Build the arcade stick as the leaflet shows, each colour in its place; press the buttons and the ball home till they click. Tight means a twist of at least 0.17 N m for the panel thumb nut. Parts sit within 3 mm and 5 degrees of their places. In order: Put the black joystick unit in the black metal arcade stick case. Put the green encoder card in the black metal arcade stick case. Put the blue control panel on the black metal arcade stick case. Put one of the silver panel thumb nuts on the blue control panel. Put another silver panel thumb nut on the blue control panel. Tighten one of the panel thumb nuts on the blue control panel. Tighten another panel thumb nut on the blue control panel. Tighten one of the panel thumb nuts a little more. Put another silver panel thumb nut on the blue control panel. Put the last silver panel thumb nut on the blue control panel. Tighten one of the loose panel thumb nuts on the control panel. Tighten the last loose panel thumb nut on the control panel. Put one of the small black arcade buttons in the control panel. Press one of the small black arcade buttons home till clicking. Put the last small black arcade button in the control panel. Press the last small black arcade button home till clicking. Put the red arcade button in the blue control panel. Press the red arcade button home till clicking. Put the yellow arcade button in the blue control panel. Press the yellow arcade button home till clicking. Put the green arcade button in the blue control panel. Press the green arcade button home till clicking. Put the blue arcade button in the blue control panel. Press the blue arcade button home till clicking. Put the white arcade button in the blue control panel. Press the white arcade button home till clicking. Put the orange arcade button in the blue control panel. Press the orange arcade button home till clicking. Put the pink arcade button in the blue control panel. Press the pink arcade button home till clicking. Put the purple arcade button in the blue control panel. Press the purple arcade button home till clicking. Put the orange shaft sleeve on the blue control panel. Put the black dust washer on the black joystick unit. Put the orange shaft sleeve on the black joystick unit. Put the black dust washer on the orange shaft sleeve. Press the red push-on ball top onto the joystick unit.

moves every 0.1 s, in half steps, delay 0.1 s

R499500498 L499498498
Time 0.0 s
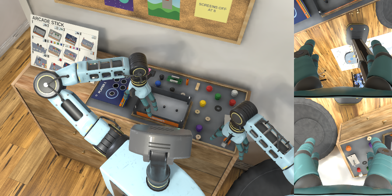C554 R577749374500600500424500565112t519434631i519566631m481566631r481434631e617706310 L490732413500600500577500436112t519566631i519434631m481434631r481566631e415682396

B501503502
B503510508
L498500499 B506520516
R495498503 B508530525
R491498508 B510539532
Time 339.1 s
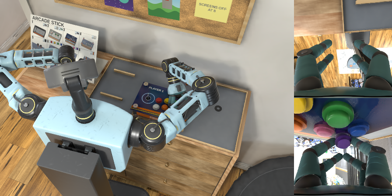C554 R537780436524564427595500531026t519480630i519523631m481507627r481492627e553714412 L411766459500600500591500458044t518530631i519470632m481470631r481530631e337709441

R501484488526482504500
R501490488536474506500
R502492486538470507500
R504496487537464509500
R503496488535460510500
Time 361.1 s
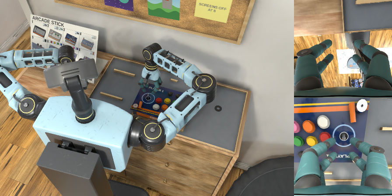C554 R499773464494599484406500533033t518475633i519524632m481524633r481476632e552712414 L411766459500600500591500458044t518530631i519470632m481470631r481530631e337709441

Rt500469497i500534497m500534497r500466497
Rt500482496
hold
hold
hold
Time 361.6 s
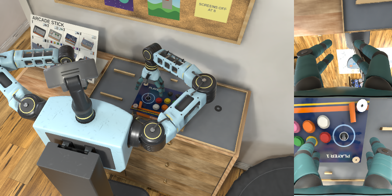C554 R499773464494599484406500533112t518435631i519565632m481565632r481435632e552712414 L411766459500600500591500458044t518530631i519470632m481470631r481530631e337709441

R503482497
R512468495500504500500t500506500i500494500m500494500r500506500
R544466492502514499500t500512500i500488500m500488500r500512500
R581476488503524497500t500512500
R613496485504534495500t500511499i500489499m500490499r500510499
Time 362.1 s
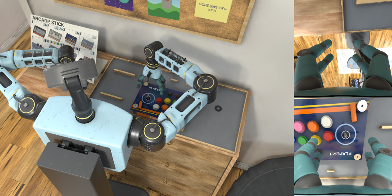C554 R502770463494599485407500536099t518443631i519558632m481558632r481442632e553711412 L411766459500600500591500458044t518530631i519470632m481470631r481530631e337709441

R632510485504540495500t500511499i500489499m500490499r500510499e553508426
R639522482504542493500t500512493i500489497m500490499r500511498e550510423
R641526481504542493500t500514486i500488489m500489492r500512491e542508427
R641526481504542493500t500516483i500483483m500487486r500515485
R641526481504544493500t500513486i500485484m500484483r500516483
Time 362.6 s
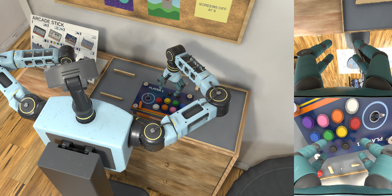C554 R527772461494599489419501559061t518463621i519541626m481542628r481459627e563712399 L411766459500600500591500458044t518530631i519470632m481470631r481530631e337709441

R641528483506544493500t500509492i500488488m500487486r500512487
R641528481504544493500t500503497i500495495m500490490r500508491
R643528482504544493500t500501498i500497497m500496496r500503496
R643528482504544493500i500498497m500498497r500502497
R641528483505544491500t500502499i500498499m500499500r500502500e509510469
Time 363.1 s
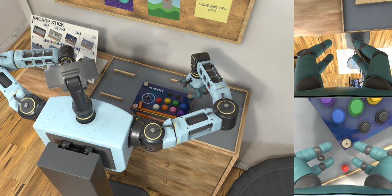C554 R554777458495600494440502580036t518474610i519527611m481526611r481474611e568715387 L411766459500600500591500458044t518530631i519470632m481470631r481530631e337709441

R641528483507544492500t500504498i500495498m500495498r500505498e507508477
R641526483507544492500t500499500i500500499m500500499r500500499e505506485
R639530482507542492500t500499500e502508492
R626544483504538493500t500498501i500502500m500502500r500498500
R608560486504534493500
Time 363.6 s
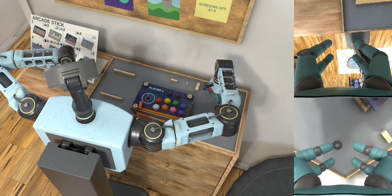C554 R581783456497600498465501594033t518475609i519525609m481525610r481475609e569717381 L411766459500600500591500458044t518530631i519470632m481470631r481530631e337709441

R574566490
R542562493
R518542497501506496500
hold
R498508499
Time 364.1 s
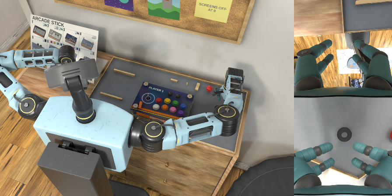C554 R594794454499600499477500597034t518475610i519525610m481525610r481475609e569721384 L411766459500600500591500458044t518530631i519470632m481470631r481530631e337709441

hold
hold
hold
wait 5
R496508501
R493522502
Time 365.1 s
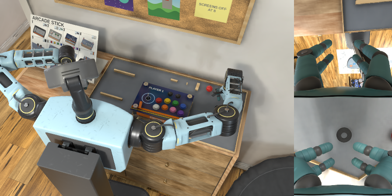C554 R594795454500600500478500598034t518475610i519525610m481525610r481475609e569721384 L411766459500600500591500458044t518530631i519470632m481470631r481530631e337709441

R493540502
R496552501
R498550499
R498540499
R499524498
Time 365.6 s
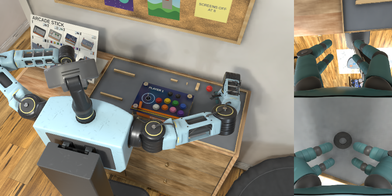C554 R593803455500600499478501597034t518475610i519525610m481525610r481475609e568724386 L411766459500600500591500458044t518530631i519470632m481470631r481530631e337709441

hold
hold
hold
hold
Rt500505500i500495500m500496500r500505500
hold
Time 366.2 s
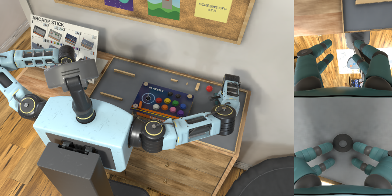C554 R593805455500600500478500598034t518475610i519525610m481525610r481475609e568725387 L411766459500600500591500458044t518530631i519470632m481470631r481530631e337709441

Rm500496500r500505500
Rt500505500i500495500m500494500r500505500
Rt500505500i500495500r500505500
Rt500503500i500497500m500494500r500505500
Rt500500499i500499499m500494499r500505500
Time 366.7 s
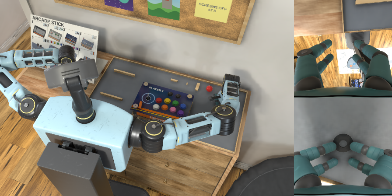C554 R593805455500600500478500597023t518481610i519520610m481518610r481483609e568725387 L411766459500600500591500458044t518530631i519470632m481470631r481530631e337709441

Rm500494500r500505500
R498502499m500495500r500505500
Rm500495500r500505500
Rm500495500r500505500
Rm500495500r500505500
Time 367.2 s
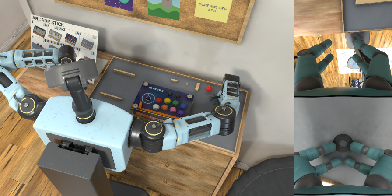C554 R593805455500600500478500597023t518480609i519520609m481510609r481490609e568725387 L411766459500600500591500458044t518530631i519470632m481470631r481530631e337709441

Rm500495500r500505500
Rt500502499i500497499m500499499r500501499
Rt500504498i500495497m500498497r500502497
hold
Ri500494497m500497497r500503497
hold
Rr500502499
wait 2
R499492498
R499482498
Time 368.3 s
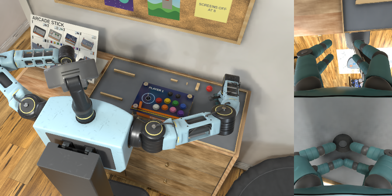C554 R593805455500600500478500597023t518480609i519520609m481506608r481494608e568725387 L411766459500600500591500458044t518530631i519470632m481470631r481530631e337709441

R499466498
R499450498
R499430498
R496412499502498501500
R482402499500492500500
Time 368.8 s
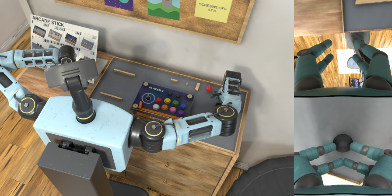C554 R593798455500600500478500597023t518481609i519520609m481506608r481494608e569723385 L411766459500600500591500458044t518530631i519470632m481470631r481530631e337709441

R463402499500484500500
R428422504500470500500
R393446508500456500500
R367466511500444500500e499486496
R355476512498438499500e498486506
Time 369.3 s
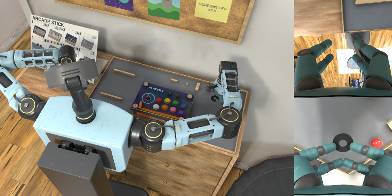C554 R582782456501600501462499593023t518481609i519520609m481506608r481494608e570719380 L411766459500600500591500458044t518530631i519470632m481470631r481530631e337709441

R349480512498436501500
R347482511498436501500
R347484511499434502500
R347484511499434502500
R347484509499434502500e485490550
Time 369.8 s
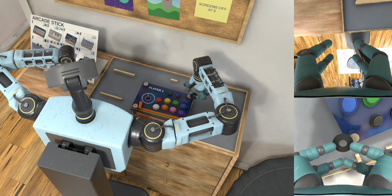C554 R554779459501600501428500569023t518481609i519520609m481506608r481494608e569717382 L411766459500600500591500458044t518530631i519470632m481470631r481530631e337709441

R349484510499434502500e480488561
R349484512499434502500e473484571
R349484512499434502500e467486578
R347484511499436502500e462488580
R349484510499436502500e455486583
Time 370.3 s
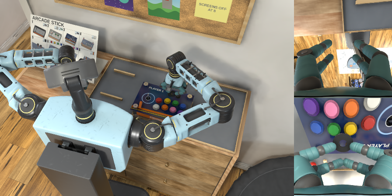C554 R526776461501600500406501533023t518481609i519520609m481506608r481494608e565714394 L411766459500600500591500458044t518530631i519470632m481470631r481530631e337709441

R351488510499436502500
R360496509499440502500
R392514506499454502500
R430528502502470501500
R466528501
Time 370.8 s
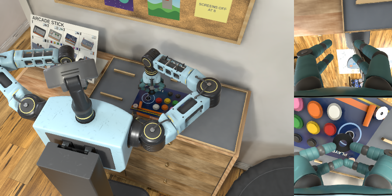C554 R500775463501600500400501495023t518481609i519520609m481506608r481494608e556713409 L411766459500600500591500458044t518530631i519470632m481470631r481530631e337709441

hold
R497508497
hold
hold
R499500498499500502500
hold
